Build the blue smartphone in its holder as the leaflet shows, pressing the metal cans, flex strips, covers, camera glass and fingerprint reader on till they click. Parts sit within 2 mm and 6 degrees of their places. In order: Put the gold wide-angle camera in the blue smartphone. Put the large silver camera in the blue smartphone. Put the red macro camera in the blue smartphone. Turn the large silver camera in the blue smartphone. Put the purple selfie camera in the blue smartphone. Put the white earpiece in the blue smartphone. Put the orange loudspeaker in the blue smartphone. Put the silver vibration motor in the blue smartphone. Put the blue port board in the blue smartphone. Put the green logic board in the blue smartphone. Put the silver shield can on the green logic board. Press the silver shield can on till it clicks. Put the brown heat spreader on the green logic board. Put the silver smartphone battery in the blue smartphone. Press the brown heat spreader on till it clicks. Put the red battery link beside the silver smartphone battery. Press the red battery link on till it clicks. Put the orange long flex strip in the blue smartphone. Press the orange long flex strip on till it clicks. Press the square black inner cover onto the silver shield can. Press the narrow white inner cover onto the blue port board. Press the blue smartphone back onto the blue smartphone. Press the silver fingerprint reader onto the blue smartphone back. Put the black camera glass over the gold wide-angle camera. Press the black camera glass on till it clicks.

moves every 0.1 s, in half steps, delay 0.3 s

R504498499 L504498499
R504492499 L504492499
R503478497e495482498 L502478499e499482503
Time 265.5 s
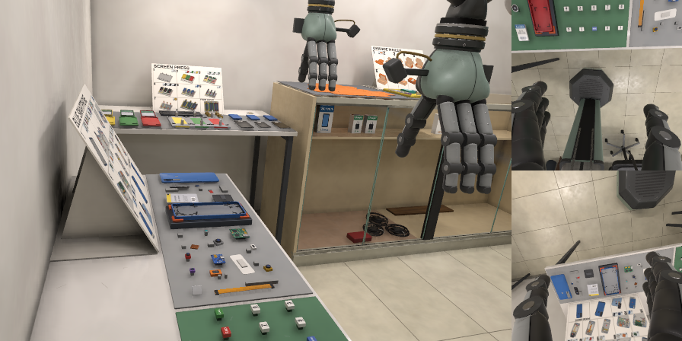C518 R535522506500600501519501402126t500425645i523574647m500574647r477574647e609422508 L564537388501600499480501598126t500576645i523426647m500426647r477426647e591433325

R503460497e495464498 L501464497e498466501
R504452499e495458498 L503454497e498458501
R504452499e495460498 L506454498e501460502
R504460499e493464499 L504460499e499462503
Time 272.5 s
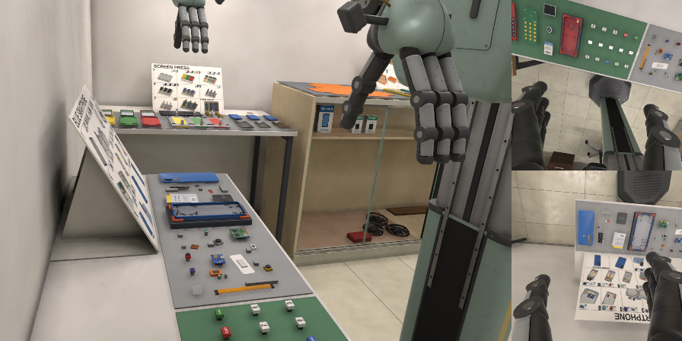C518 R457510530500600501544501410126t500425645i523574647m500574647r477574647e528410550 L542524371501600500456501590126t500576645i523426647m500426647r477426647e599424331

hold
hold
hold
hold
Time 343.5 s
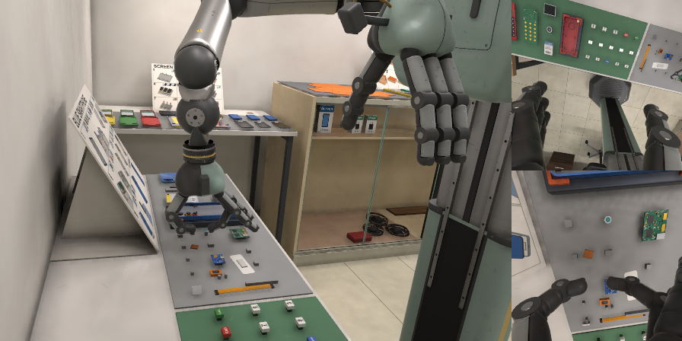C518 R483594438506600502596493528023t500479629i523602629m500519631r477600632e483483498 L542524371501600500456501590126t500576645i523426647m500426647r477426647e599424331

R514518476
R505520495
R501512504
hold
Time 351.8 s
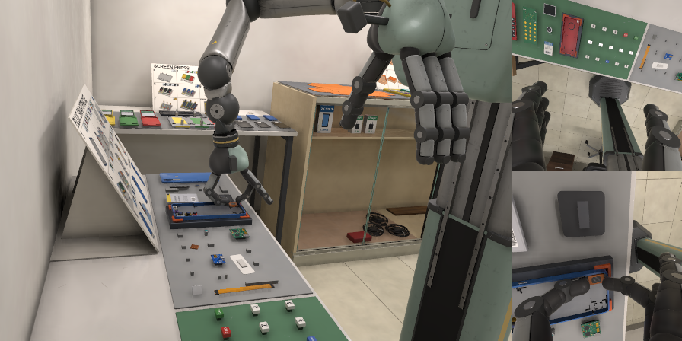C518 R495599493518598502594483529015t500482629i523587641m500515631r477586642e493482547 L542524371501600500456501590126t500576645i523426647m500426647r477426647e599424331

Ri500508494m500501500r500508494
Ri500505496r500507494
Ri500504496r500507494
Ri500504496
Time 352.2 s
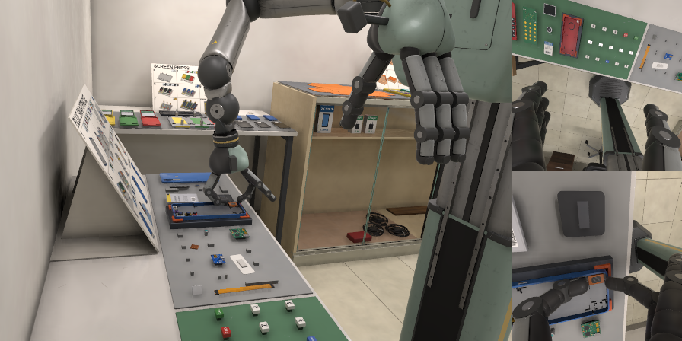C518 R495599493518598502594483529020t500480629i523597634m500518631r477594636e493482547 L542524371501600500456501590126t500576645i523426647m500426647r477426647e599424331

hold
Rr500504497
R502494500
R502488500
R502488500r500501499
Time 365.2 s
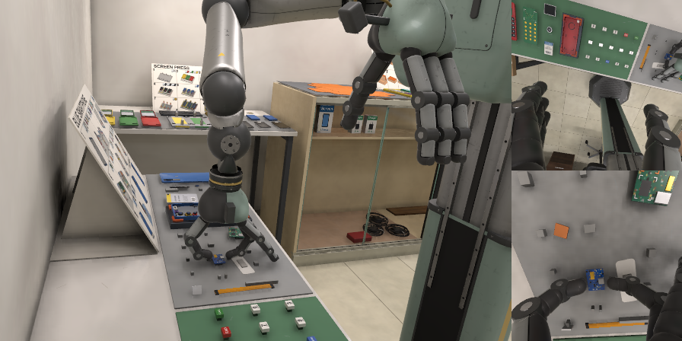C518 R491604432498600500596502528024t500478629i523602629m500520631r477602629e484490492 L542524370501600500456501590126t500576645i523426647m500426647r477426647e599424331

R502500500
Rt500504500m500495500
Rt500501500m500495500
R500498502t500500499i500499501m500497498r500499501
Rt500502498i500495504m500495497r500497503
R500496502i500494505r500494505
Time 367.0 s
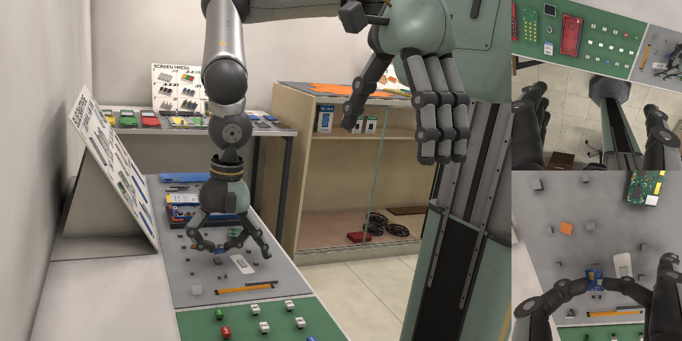C518 R491599432498600500596502528015t500481630i523588641m500514630r477585642e484487493 L542524370501600500456501590126t500576645i523426647m500426647r477426647e599424331

hold
hold
R500484502
R502472508500500498500
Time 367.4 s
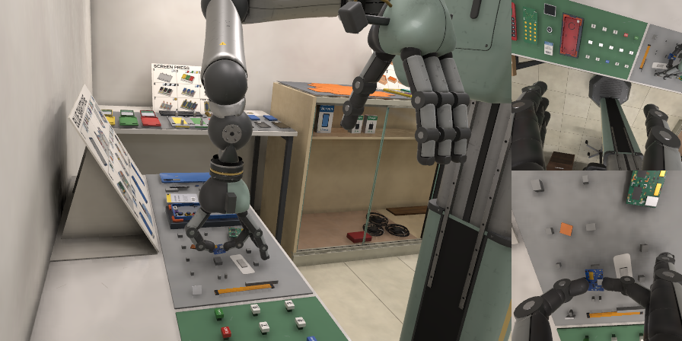C518 R491599432498600500596502528015t500481630i523586642m500514630r477583642e484487493 L542524370501600500456501590126t500576645i523426647m500426647r477426647e599424331

R504472534501500496500
R509482562503498495500
R510490588502498493500e494484567
R512496602502498491500
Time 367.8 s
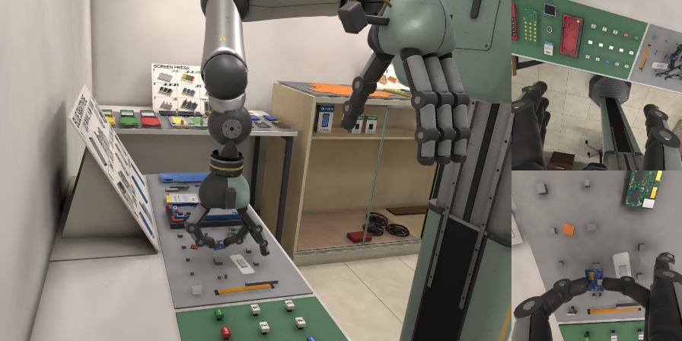C518 R491596433499600500596501528015t500481630i523586642m500514630r477583642e483485494 L542524370501600500456501590126t500576645i523426647m500426647r477426647e599424331

R514500610503498489500
R514500610504498491500
R513500606504498491500t500505497m500497500
R511500598504498491500
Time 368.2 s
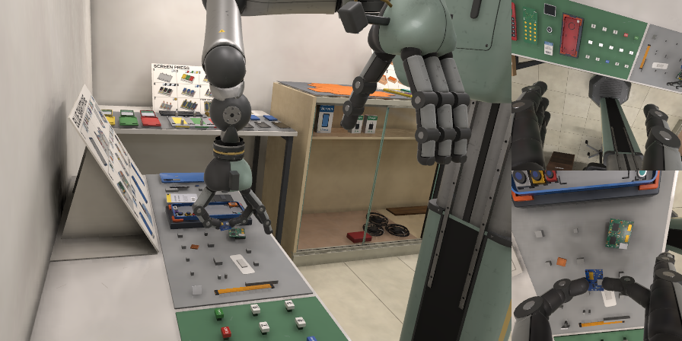C518 R493594450504600502596496529015t500481630i523586642m500514630r477583642e482482509 L542524370501600500456501590126t500576645i523426647m500426647r477426647e599424331

R510500588504498493500
R509500576504498493500e517492551
R508506558e513496534
R506514542503498497500e508500523
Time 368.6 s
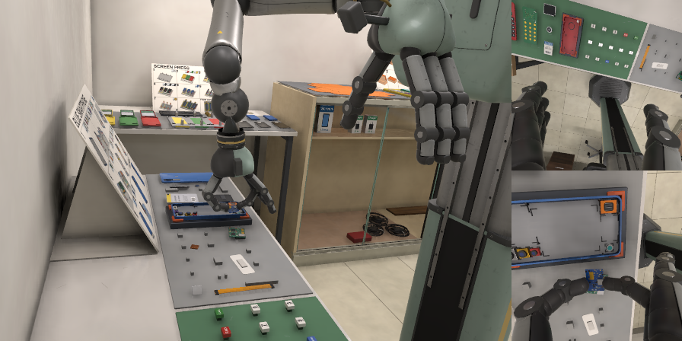C518 R496594473511599504595488530015t500481629i523586642m500515631r477583642e485481529 L542524371501600500456501590126t500576645i523426647m500426647r477426647e599424331

R505516521
R501514506
R502510500
hold
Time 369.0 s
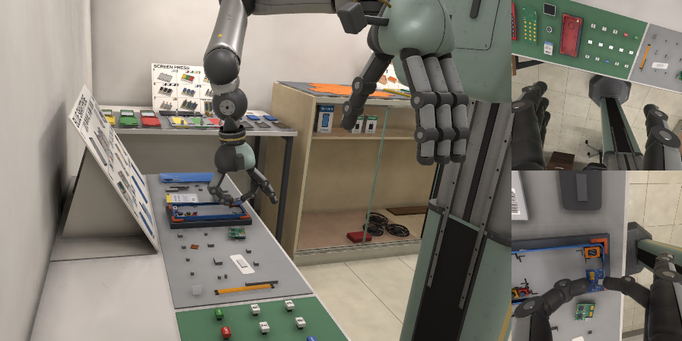C518 R498596486515599507594484531015t500482629i523586642m500515631r477583642e489480539 L542524371501600500456501590126t500576645i523426647m500426647r477426647e599424331

hold
hold
hold
hold
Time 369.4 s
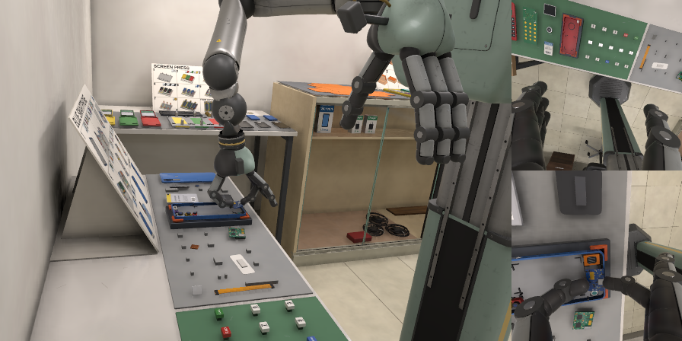C518 R498598487515599507594484531015t500482629i523586642m500515631r477583642e489481539 L542524371501600500456501590126t500576645i523426647m500426647r477426647e599424331

R501498498
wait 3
R502502501498502499500
R500506502
R500508502498500500500
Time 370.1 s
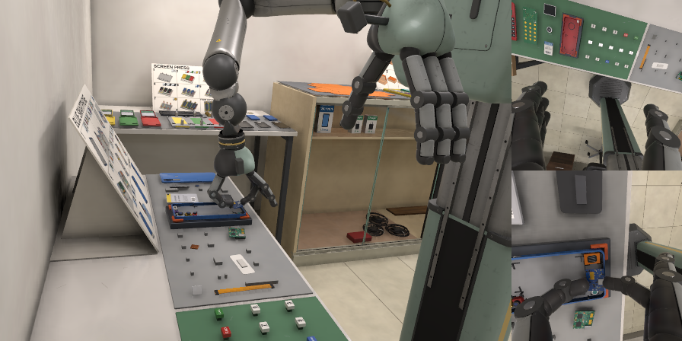C518 R498598486515599507594484531015t500482629i523586642m500515631r477583642e489481538 L542524371501600500456501590126t500576645i523426647m500426647r477426647e599424331

R502506500m500495498
hold
hold
hold
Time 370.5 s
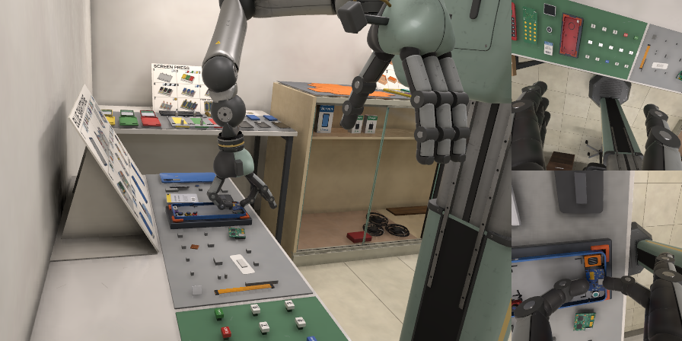C518 R497599486515599506594484531015t500482629i523586642m500515631r477583642e489482539 L542524371501600500456501590126t500576645i523426647m500426647r477426647e599424331

Rt500502499i500503498m500498499
Rt500501500i500501500m500499500
Rt500499500m500501500
hold
Rt500498500m500502500
Rm500502500r500501499
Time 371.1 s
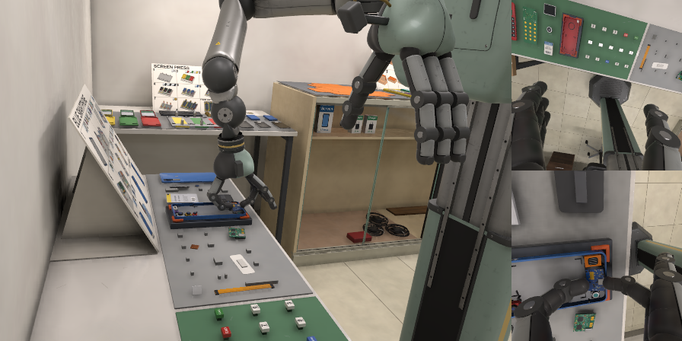C518 R497600486515599506594484531016t500481629i523586642m500515631r477583642e489482539 L542524371501600500456501590126t500576645i523426647m500426647r477426647e599424331

Rt500497500i500501499m500503500r500503499
Rt500498500
Rt500499500i500503498m500502500r500504498
Ri500509494r500509494
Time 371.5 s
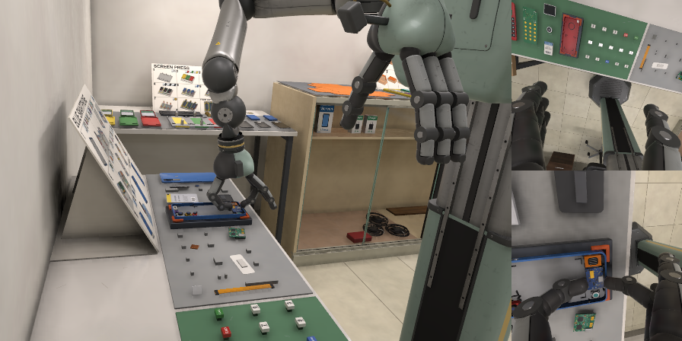C518 R497600486515599506594484531019t500480629i523587641m500517631r477583642e489482539 L542524371501600500456501590126t500576645i523426647m500426647r477426647e599424331

Rt500501499i500512492m500500499r500513491
Rr500512492
Rt500501500i500506495r500509493
Rr500505496
Ri500504497r500503497
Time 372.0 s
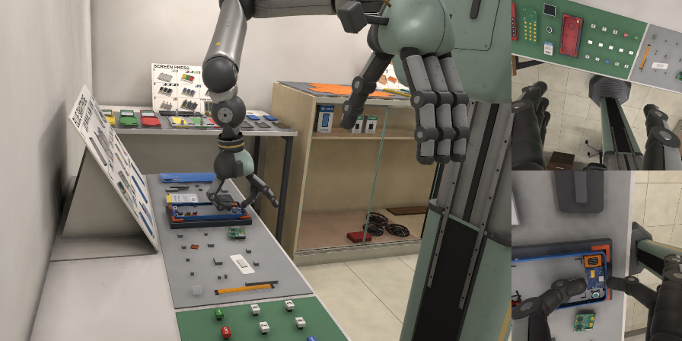C518 R497600486515599506594484531023t500479629i523594636m500519631r477592637e489482539 L542524371501600500456501590126t500576645i523426647m500426647r477426647e599424331

R502496500i500504496
R502488500
R502484500i500503497r500501499
R502486500
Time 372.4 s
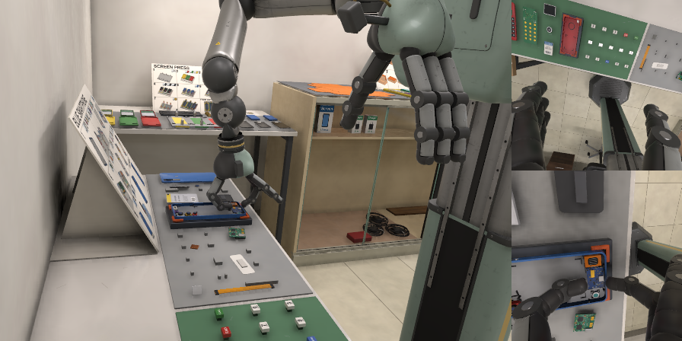C518 R497600486515599506594484531021t500479629i523598633m500519631r477601630e489482539 L542524371501600500456501590126t500576645i523426647m500426647r477426647e599424331

hold
R502496500
hold
hold
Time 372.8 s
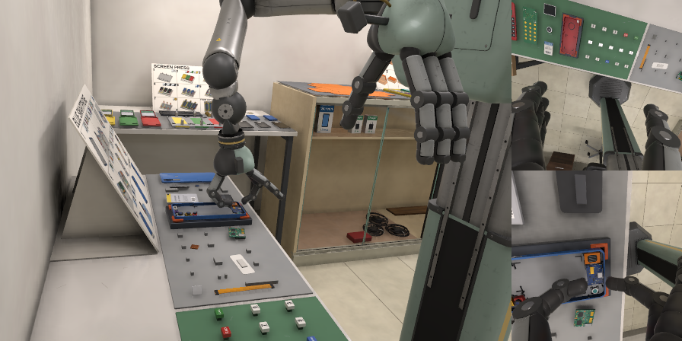C518 R497598486515599506594484531021t500479629i523601630m500519631r477602629e489481540 L542524371501600500456501590126t500576645i523426647m500426647r477426647e599424331

R506488490t500503500m500497500
R508480475499500504500t500502499i500499501m500497499r500499501
R515486447496502509500t500501500i500501500m500499500r500501500
R522494424495502512500m500499500
R525498411495502514500t500502499i500497502m500496499r500497502e476510423
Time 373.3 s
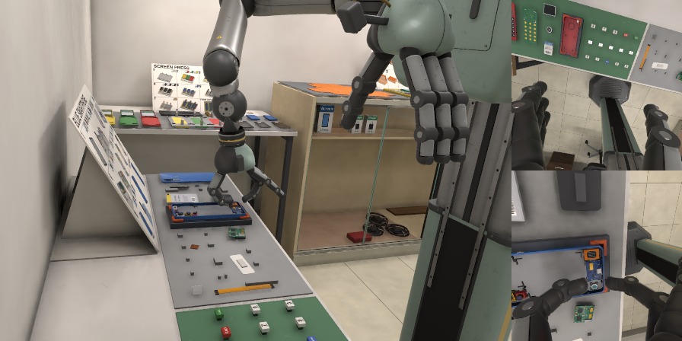C518 R498595485515599506594484531019t500480629i523602629m500518631r477602629e489481539 L542524371501600500456501590126t500576645i523426647m500426647r477426647e599424331

R523498412496502516500t500499500i500499500m500500501r500499501e478508415
R522506424495502514500t500502499i500500499m500497499
R517514446496502509500t500501500i500502498m500501500r500503497
R510518473i500505496m500501500r500503497
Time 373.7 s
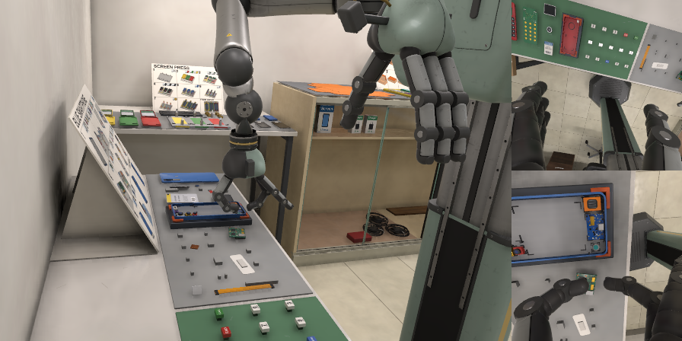C518 R501594468506600502595494530016t500481629i523600632m500515630r477600632e485482528 L542524371501600500456501590126t500576645i523426647m500426647r477426647e599424331

R502518493
R500512502r500501499
hold
hold
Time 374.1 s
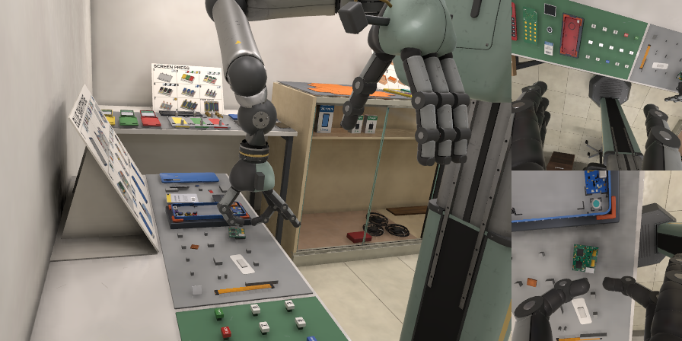C518 R504598458500600501596500529015t500482629i523598633m500515630r477602630e483485516 L542524370501600500456501590126t500576645i523426647m500426647r477426647e599424331

hold
R500482500500506500500
R498470500500514500500
R494482500500526500500
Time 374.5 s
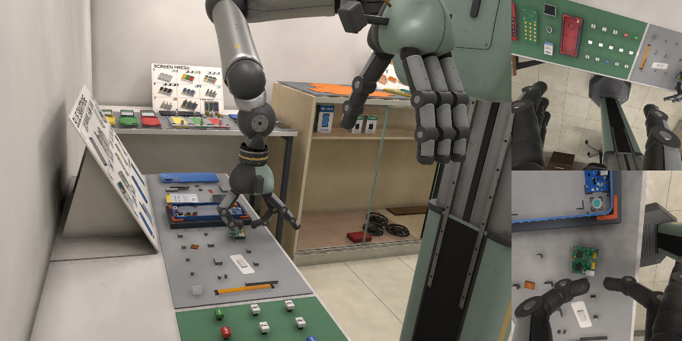C518 R503599458500600500596500529016t500482629i523602630m500516630r477603629e483487516 L542524371501600500456501590126t500576645i523426647m500426647r477426647e599424331

R490502501500534500500
R492516500500524500500
R498522500
R500516502
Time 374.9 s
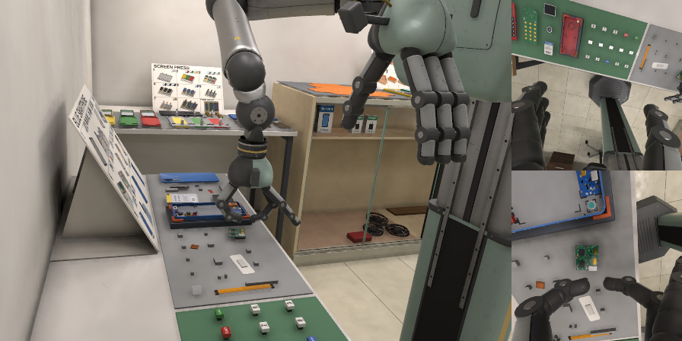C518 R502595458500600500599500515016t500482629i523602630m500516630r477603629e483485517 L542524371501600500456501590126t500576645i523426647m500426647r477426647e599424331

hold
hold
hold
R502506500
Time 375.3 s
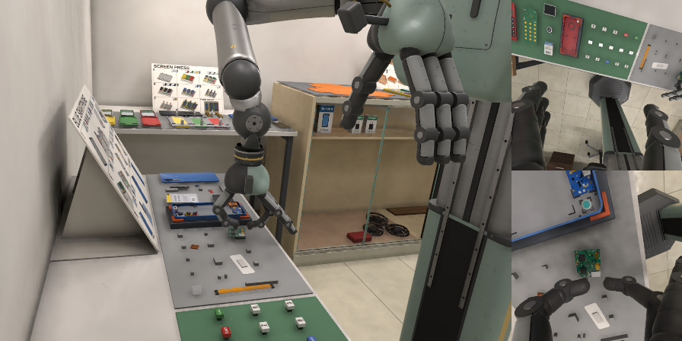C518 R501599458500600501600500508016t500482629i523602630m500516630r477603629e484488517 L542524371501600500456501590126t500576645i523426647m500426647r477426647e599424331

R502512500
R502514500
R502514501
R502512501e500504492
R502506501e498498492
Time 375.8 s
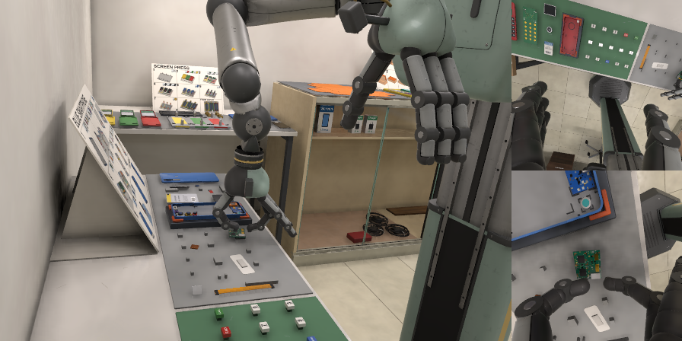C518 R501601458500600500600500508016t500482629i523602630m500516630r477603629e484489516 L542524371501600500456501590126t500576645i523426647m500426647r477426647e599424331

R502502500
R502500501500502500500
hold
hold
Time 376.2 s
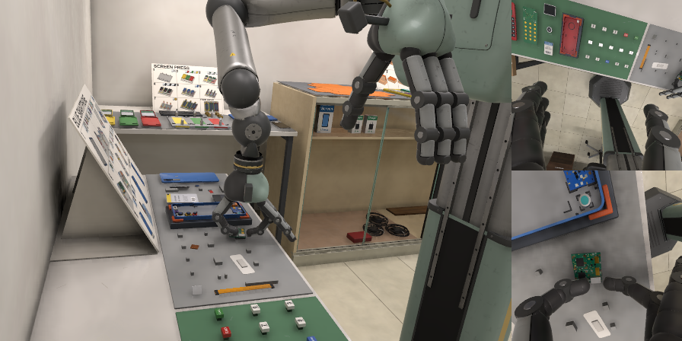C518 R501603458500600500600500508016t500482629i523602630m500516630r477603629e484489515 L542524371501600500456501590126t500576645i523426647m500426647r477426647e599424331

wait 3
R500500502
hold
hold
Rt500500501
Rt500501501m500499501
Rt500504500m500495500
Rm500495500
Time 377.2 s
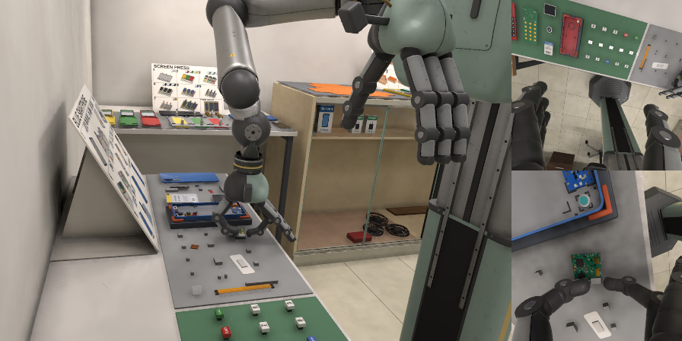C518 R501603458500600500600500507015t500483628i523602630m500516630r477603629e484490515 L542524371501600500456501590126t500576645i523426647m500426647r477426647e599424331

Rt500504501m500495500
Rt500503501m500495500
Rt500500501m500499500
R502500501t500500499m500497498r500499501
Rt500501498i500497503m500495496r500494505
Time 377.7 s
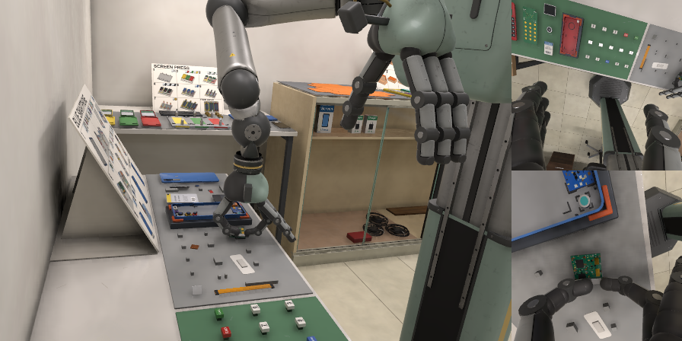C518 R501603458500600500600500507007t500486629i523602630m500512631r477603629e484490515 L542524371501600500456501590126t500576645i523426647m500426647r477426647e599424331

Ri500494505m500495497
Rt500503498i500493506m500494497r500494505
Ri500493505m500495498r500494505
Ri500495504r500494505
